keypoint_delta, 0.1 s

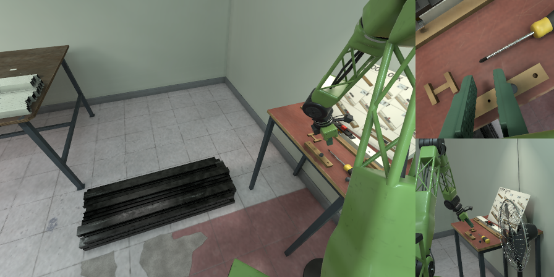R 526 600 577, 52 85 2, 3 1 -100, 23. Camera 1519, 0 71 71, 100 0 0

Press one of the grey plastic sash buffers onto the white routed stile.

R468500478504501491498500491
